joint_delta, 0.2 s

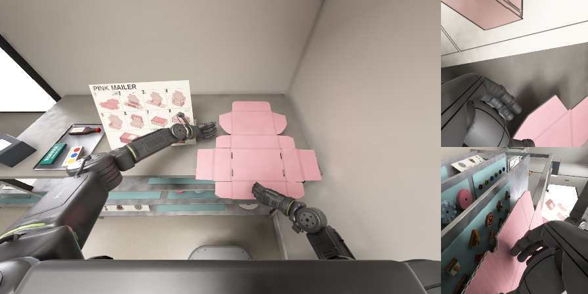R joints -32 25 -1 125 61 -38 -110, 366 -178 855, 79 -1 -62, 5 100 4, 50, tips 13 8 105, 17 70 105, 3 71 105, -10 71 102, -23 73 92. L joints 57 28 -79 64 116 -17 97, 668 34 942, 37 -92 12, -42 -6 91, 33, tips 13 -16 104, 18 -62 105, 3 -63 105, -10 -63 102, -24 -65 92. Torso joints 788. Base. Head 0 52. Camera 128 0 1451, 62 0 -79, 0 -100 0

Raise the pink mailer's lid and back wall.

R501501498494503504495501t499500500i501500500m500499500r500500500 L500500500500500501501501t500500500i500500500m500499500r500500500l500500500 B500500500
